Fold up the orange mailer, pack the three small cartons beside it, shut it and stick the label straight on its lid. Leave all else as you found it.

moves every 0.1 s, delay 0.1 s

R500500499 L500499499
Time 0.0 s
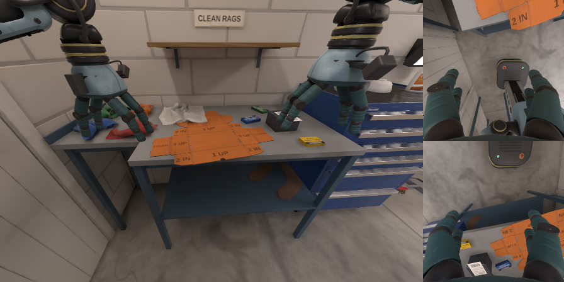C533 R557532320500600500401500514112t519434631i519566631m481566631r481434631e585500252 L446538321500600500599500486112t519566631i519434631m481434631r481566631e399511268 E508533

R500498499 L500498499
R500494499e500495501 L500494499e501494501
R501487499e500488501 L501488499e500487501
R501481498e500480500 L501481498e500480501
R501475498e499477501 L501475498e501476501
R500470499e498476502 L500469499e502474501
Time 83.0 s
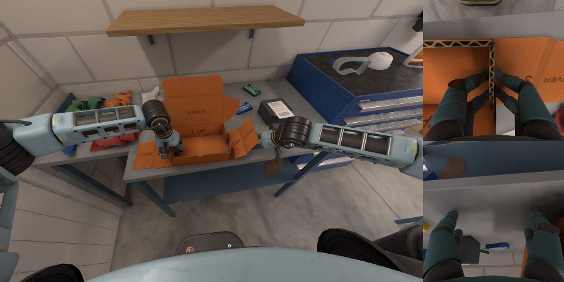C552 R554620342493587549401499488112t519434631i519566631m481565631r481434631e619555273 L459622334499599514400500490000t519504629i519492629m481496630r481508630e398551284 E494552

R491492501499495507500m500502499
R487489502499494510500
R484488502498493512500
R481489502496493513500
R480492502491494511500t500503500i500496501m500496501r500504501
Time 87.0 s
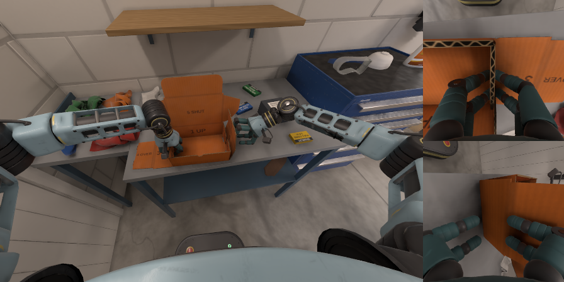C552 R522611342419558490443418493037t519473612i519527611m481527611r481473612e609564286 L459621334499599514400500490000t519504629i519492629m481496630r481508630e398551284 E494552

R476491496501500491500t500502499i500496499m500496499r500504499
R477497497502500483500t500503499i500495498m500495498r500505498
R480501497502500479500t500502499i500497499m500497499r500503499
R483503498502500478500t500497502i500504503m500505503r500497502
R486504498503500477500t500493505i500511508m500511508r500492505
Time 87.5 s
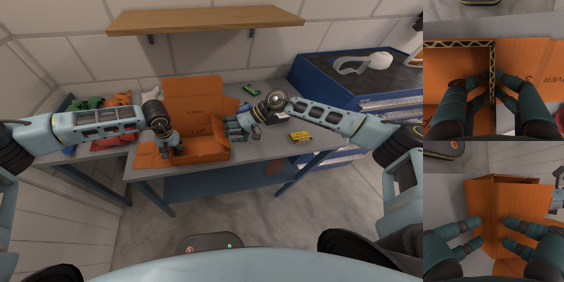C552 R513608341431572491429430491029t519476611i519520608m481520608r481476610e605560291 L459621334498599514400500490000t519504629i519492629m481496630r481508630e398551284 E494552

R489505499503500477500t500497501i500508504m500508504r500496501
R493504499503500477500t500494504i500513507m500513507r500493504
R496503500503500477500t500494504i500512507m500513507r500494504
R497503500503500477500i500512507m500512507r500494504
R497505500503500477500i500509504m500510504
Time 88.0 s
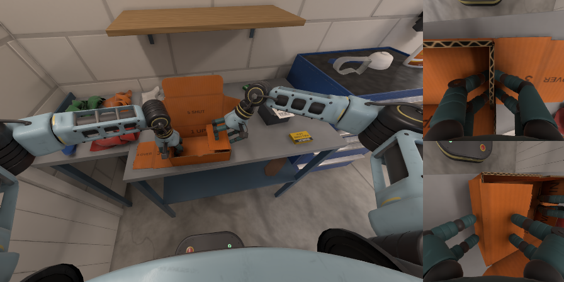C552 R511610341459591495410459488053t519466617i519535618m481535617r481467616e596553299 L459621334499599514400500490000t519504629i519492629m481496630r481508630e399551284 E494552

R498508499503501477500m500506502
R500510500503501478500i500499500m500501500r500501500e469486515
R504514500502500480500t500503499i500494499m500494499r500505499
R508517501502500482500t500506498i500488497m500488497r500510497
R509519501502500487500t500504499i500492499m500491499r500506499
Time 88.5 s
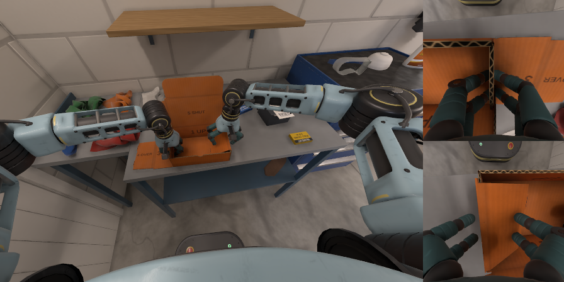C552 R512615341491600498401491488056t519466617i519538620m481538620r481468617e584548306 L460622334499599514400500490000t519504629i519492629m481496630r481508630e399551284 E494552

R508517501501500491500t500503499i500493498m500493498r500504498
R504513500501500495500t500502499i500496498m500495498r500502498
R500510500500500497500
R498507499t500502498i500498498m500497498r500502498
R500505500500500499500t500502498i500498498
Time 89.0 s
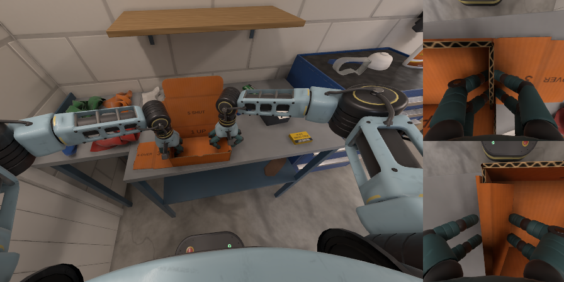C552 R514621341503600500401503488043t519471616i519530617m481529617r481474614e579548308 L459622334499599514400500490000t519504629i519492629m481496630r481508630e399551284 E494552

R501504500501500499500t500502498m500498498r500502498
R502503500t500502498i500498498m500498498
R503502500500500498500i500498499m500498498r500502498
R503502500t500502498i500497498m500497498
R502501500i500497498m500497498
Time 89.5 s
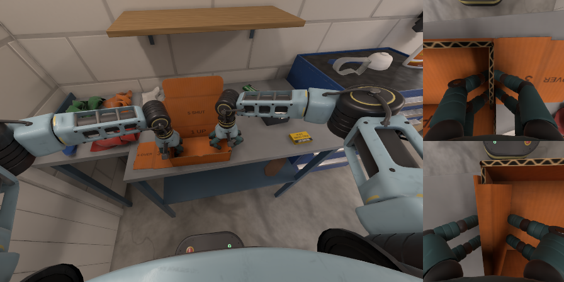C552 R515623341505600500401505488037t519474613i519528615m481527614r481477612e579549308 L459622334499599514400500490000t519504629i519492629m481496630r481508630e399551284 E494552

Rt500502498i500496497m500496497r500502498
R501500500t500503498i500494496m500494496r500503497
Rt500503497i500493495m500493495r500504496
Rt500505496i500492494m500492494r500506496
Ri500492494m500492494r500506496
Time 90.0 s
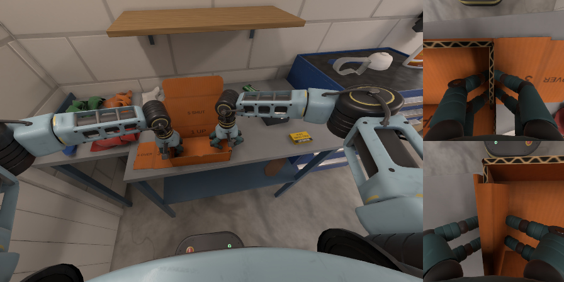C552 R515623341505600500401505488030t519478609i519523611m481524611r481480608e579549308 L460622334499599514400500490000t519504629i519492629m481496630r481508630e399551284 E494552

Rt500506497i500491494m500491494r500507497
Ri500491495m500491495r500506498
Rt500505498i500491495m500491495r500505498
Ri500491495m500491495r500505498
Rt500503498m500491495
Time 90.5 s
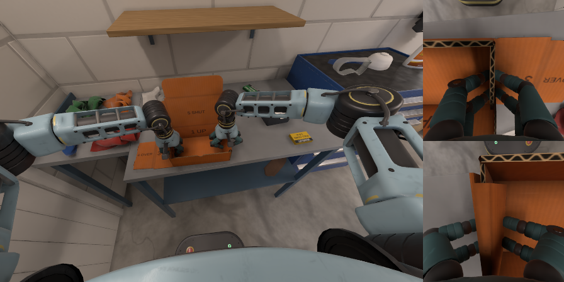C552 R515623341505600500401505488018t519484607i519519608m481519608r481486605e579549308 L460622334499599514401500490000t519504629i519492629m481496630r481508630e399551284 E494552

Ri500492495r500505498
Rt500502498m500492495
Rt500502498i500493495r500505497
Rt500503498i500493495m500493495r500505497
Ri500493495m500493495r500505497
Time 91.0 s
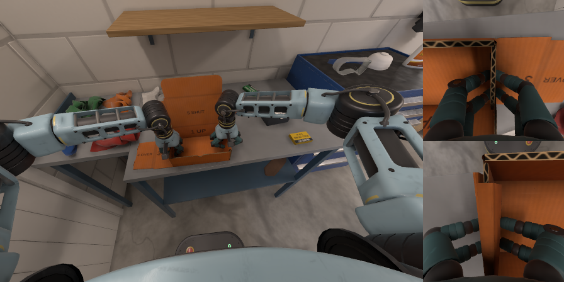C552 R515623341505600500401505488012t519486606i519515606m481515606r481488604e579549308 L460622334499599514400500490000t519504629i519492629m481496630r481508630e399551284 E494552

Rt500502497r500505497
Rt500506496i500490494m500489493r500509496
Rt500507496i500490494r500510496
Rt500507496i500490494m500490494r500510496
Rm500490494r500510495
Ri500490493m500489493r500511494
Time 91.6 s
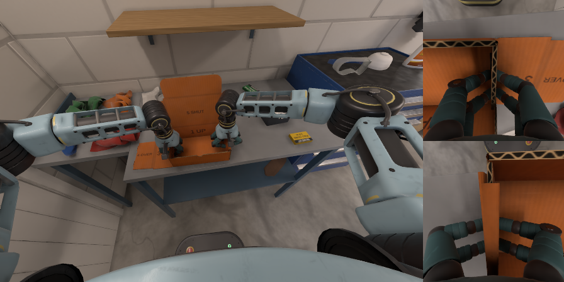C552 R515623341505600500401505488004t519490605i519510605m481511606r481491604e579549308 L459622334499599514400500490000t519504629i519492629m481496630r481508630e399551284 E494552

R500501500t500503498i500495497m500494496r500505497
R500505500t500500499i500500499m500500499r500500499
R500508500500500499500t500500499i500500499m500500499r500500499
R500510500t500501499
R500511500
R500514500500499498500i500499500
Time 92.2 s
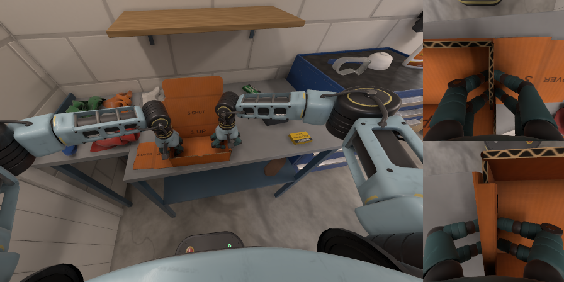C552 R515625341505600501401505488006t519489605i519511605m481512605r481490604e578550308 L459622334499599514400500490000t519504629i519492629m481496630r481508630e399551284 E494552

R500512499t500498503i500502504m500502503r500497504
R500508499t500499502i500500502m500499502r500500503
Rt500501501i500498500m500498500r500502501
hold
Ri500498500m500498500
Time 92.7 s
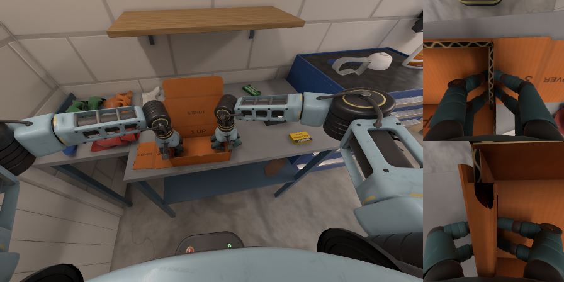C552 R515627342507600501401507487007t519489607i519511607m481511607r481489607e577551309 L459622334499599514400500490000t519504629i519492629m481496630r481508630e399551284 E494552

Ri500499501m500500501r500501500
Rt500500501i500500501r500500501
Rt500499501i500501501m500501501
Rr500499501 L500500500500500500500
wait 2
Rt500501500r500501500
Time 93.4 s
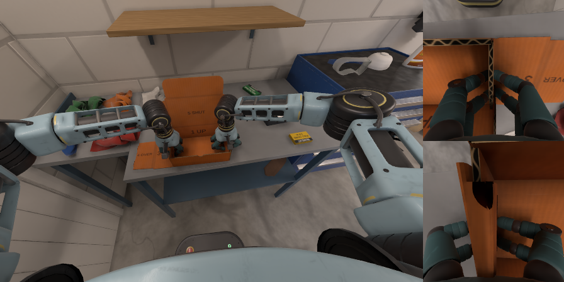C552 R516627341507600501401507487008t519488608i519512608m481512608r481488608e578551308 L460622334499599512400500490000t519504629i519492629m481496630r481508630e399551284 E494552

R501504499500500501500 Lt500486492i500522488m500522486r500477487
R501499499499500503500t500500499r500501500 Lt500498499i500504498m500504498r500496498
R501492499499500505500t500498500i500502500m500502500r500498500 Lt500502500i500498500m500498500r500502500
R500484499499500505500t500496500i500504500m500504500r500496500 L500501500t500504500i500496500m500496500r500504500
R500475499500500504500t500499500i500501500m500501500r500498500 L500494499502500501500t500509501i500492501m500490500r500508500
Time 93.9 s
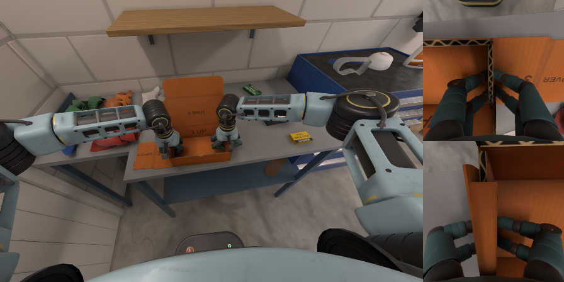C552 R516627341503600500401503487009t519487608i519513608m481513608r481488608e580551307 L460622334499599513400500490000t519506629i519490629m481494630r481510630e399551284 E494552

R500468498t500496500i500503500m500503500r500496500 L499476498t500514501i500487501m500486500r500511500
R501464498t500491501i500509501m500509501r500491501 L497457498502500500500t500512502i500490502m500489501r500507501
R501460499t500484506i500516506m500516506r500484506 L493446497t500506501i500496501
R497463498t500493501i500508501m500508501r500492501 L482451495
R487471498t500487508i500515509m500515509r500485509 L464469493
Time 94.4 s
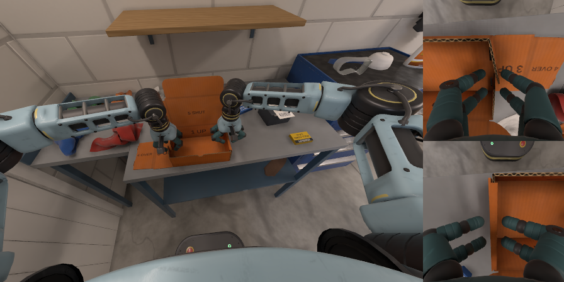C552 R516612341500600501401500487029t519477610i519522610m481522610r481478610e583545306 L458609333499599515400500490025t519520631i519479631m481481631r481520631e397546281 E494552

R475480497t500494504i500508505m500508505r500492505 L448487491499501502500
R465486495t500486514i500512514m500511514r500489514 L439498492498502504500
R462492494t500492509i500509510m500509510r500491510 L438503493497503508500e479498473
R466500494t500492512i500511513m500511513r500489513 L440506496495506513500
R474512496t500496507i500507508 L442508498494508518500
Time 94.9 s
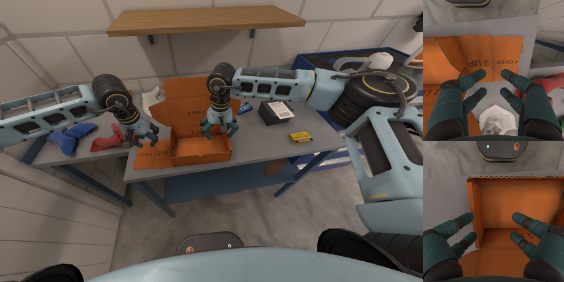C552 R505603340500600500401500487061t519460624i519538623m481538623r481462623e575541308 L437602330495599514400496492024t519520631i519480631m481480631r481520631e386544269 E494552

R484526498t500496505 L443510499493509520500
R492537498 L442510499493509521500
R497540499 L442510499493510521500
R500537498 L450509499494509518500
R501529499 L468505499
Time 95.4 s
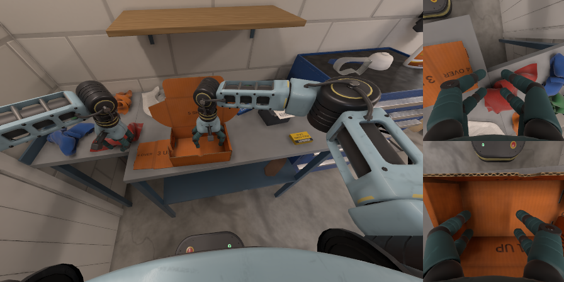C552 R497614339500600500401500488074t519455631i519545631m481545631r481455631e567547310 L409606330469595507405468508024t519520631i519480631m481480631r481520631e382544264 E494552

R502521499 L487502499499502506500
R501515499
R502511499
R502510499
hold
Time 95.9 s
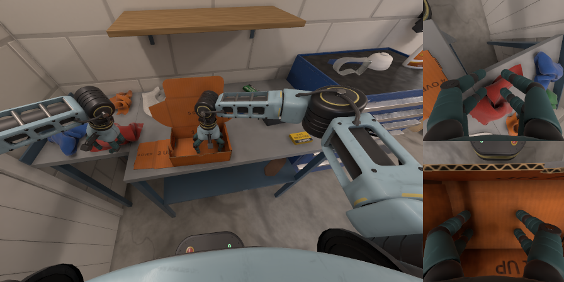C552 R497623339500600501401500488074t519455631i519545631m481545631r481454631e566551311 L401608330460591506410459513024t519520631i519480631m481480631r481520631e382545264 E494552

Rr500501500
R502510499t500501500
hold
hold
Rm500499500
Rr500502500
L501499502
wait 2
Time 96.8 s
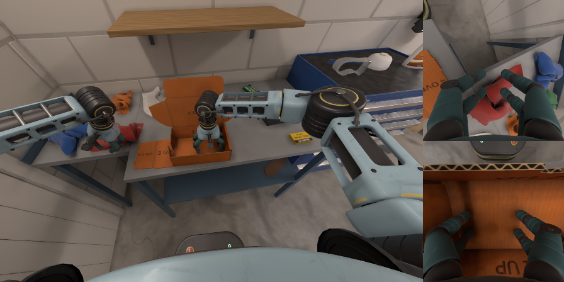C552 R497623339500600500401500487074t519454631i519545631m481545631r481454631e566551311 L401608330460591506410459513024t519520631i519480631m481480631r481520631e382545265 E494552

Rm500499500
Rt500502501
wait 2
Ri500500501 Lt500505502i500495502m500495502r500505502
Lt500518504i500482504m500481504r500518504
Rt500502501r500503500 Lt500534503i500466503m500466503r500534503
Rr500503501 Lt500537499i500461499m500461499r500540498
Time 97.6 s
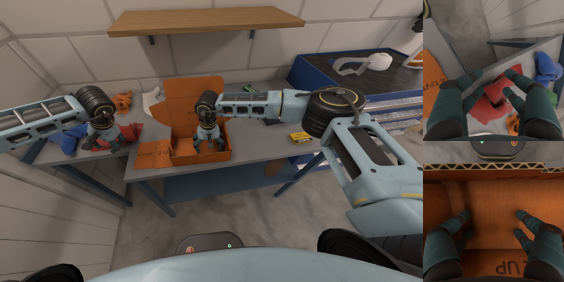C552 R497623339500600500401500487074t519455631i519545631m481545631r481455631e566551311 L401607330460591506410459513044t519531634i519471634m481471634r481529634e382545265 E494552

Lt500529496i500469496m500469496r500531496
Li500482496
Ri500500501m500498501
hold
L501501500
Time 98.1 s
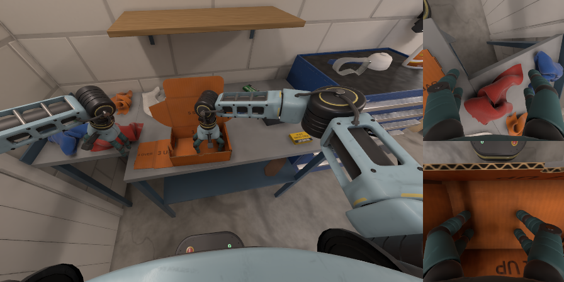C552 R497623339500600500401500488074t519455631i519545631m481545631r481455631e566551311 L401607330460591506410459513112t519566631i519435631m481435631r481565632e382545265 E494552

L502511500
L503524500
Rr500501500 L504528501
Rm500498500 L505523501e503504505
L508513501
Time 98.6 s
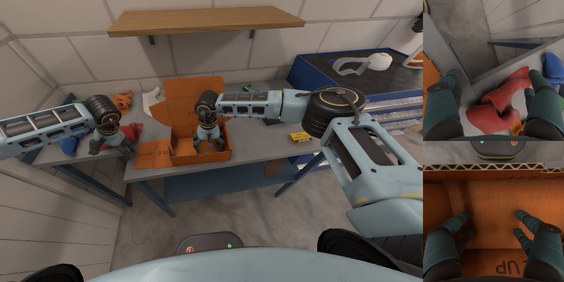C552 R497623339500600500401500487074t519455631i519545631m481545631r481455631e566551311 L402615330459591505410459513112t519566631i519434631m481434631r481566631e383547266 E494552

L510505501
L509503501
L506503501500500499500m500497499
L501505501501500494500i500496499
L497508501502500486500m500494498
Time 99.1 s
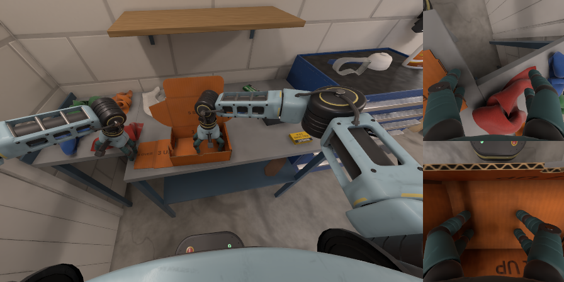C552 R497623340500600500401500488074t519455631i519545631m481545631r481455631e566551311 L405617331461592506409461513112t519566631i519437632m481439633r481566631e384547268 E494552

L496509500506500483500i500494498m500492497
L497508499511501484500m500491497
L499505497516501488500i500494498m500490497
Rt500503500 L501503496519500491500i500494498m500490496
L503502493515493495500i500495498m500489496
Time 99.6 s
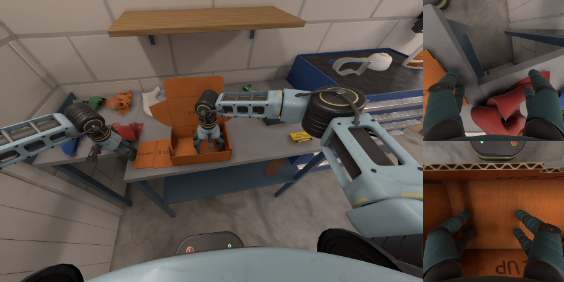C552 R497623340500600500401500488074t519454631i519545631m481545631r481455631e566551311 L403619330483597519402481510112t519566631i519434631m481438633r481566631e378549257 E494552

L504501491508485498500m500488495
L506500490503480500500m500487494
L507500490501478501500i500497498
L507499489500477501500m500488494
L506498488500477501500i500493497
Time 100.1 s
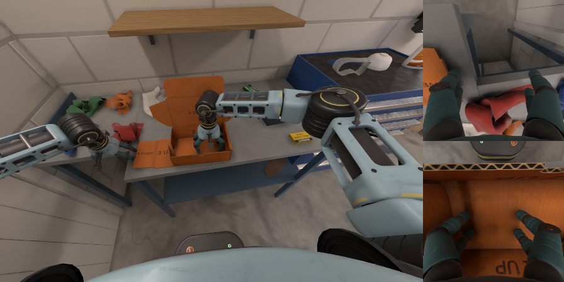C552 R497623340500600500401500487074t519454631i519545631m481545631r481455631e566551311 L404619326480595525403484484112t519566631i519438632m481435632r481566631e376551250 E494552

L505497488500477501500i500491496e501497507
L506496488500477500500i500489496
L505495491496481498500i500488495m500504502
Rt500504501 L504495495491486496500i500486495m500508504
L504495500486492493500i500485494
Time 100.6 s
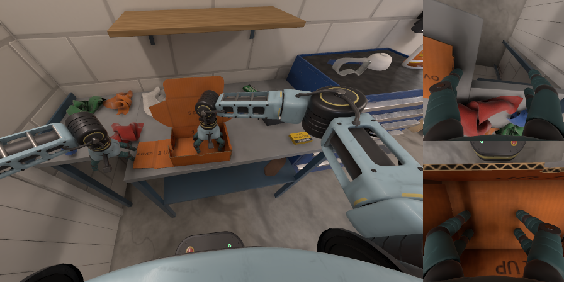C552 R497623340500600500401500487074t519455631i519545631m481545631r481455631e566551311 L405618321474595515414484453110t519566631i519440633m481427628r481566631e376550252 E494552

L504496503483497491500i500485494
L504495506484504492500i500484493
Ri500501500 L505493509488511494500i500483492
Rm500499500 L506491512494517497500m500501500
L507491513498521498500i500481491
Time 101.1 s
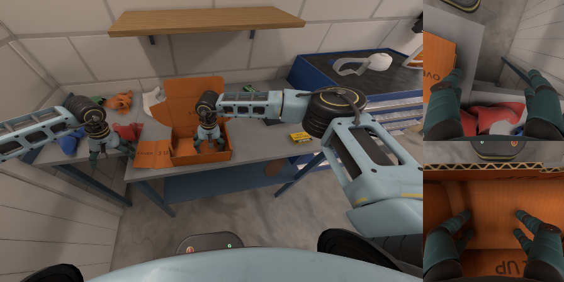C552 R497623339500600500401500487074t518454631i519545631m481545631r481455631e567551311 L405616322483598494411482459111t519566631i519439633m481433631r481566631e379549259 E494552

L508492512500521496500
L508493510501519493500i500479490
Rt501505500 L509496506503514488500i500478489
L510500503504510483500i500477489m500497499
L514502500505506480500i500477488
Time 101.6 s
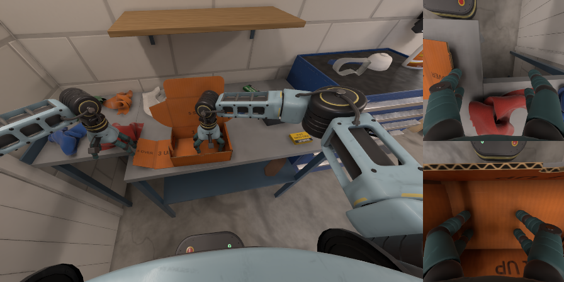C552 R497623339500600500401500487074t519454631i519544631m481545631r481455631e566551311 L407613327493600499402493484111t519566631i519439633m481438632r481566631e380549260 E494552

Ri500502501r500502501 L518503500506503480500i500476488m500494498
Rm500501501 L521504500511502486500i500478488m500495498
Rt500504501i500503501 L520505500517501493500i500490494m500499500
L519506498520500500500i500498498
Rt499503501m500501500 L518508498521499505500i500502501
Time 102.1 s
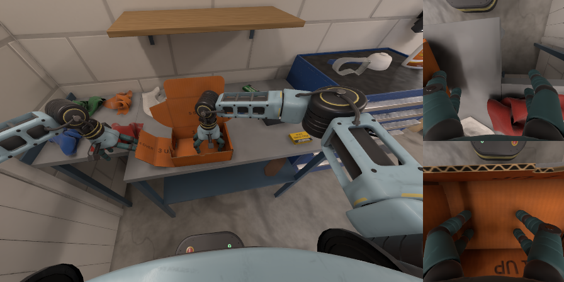C552 R497623339500600500401500487073t519456631i519545631m481544631r481455631e566551311 L415615327514598515402516490112t519566631i519418623m481433631r481566631e376551251 E494552

L516509498520498509500i500504502m500501500
L515509498519497511500i500506503
Rm500502500 L513509497517496511500i500510505
Rr500501500 L511510496515496510500i500511506
L508507498510497507500
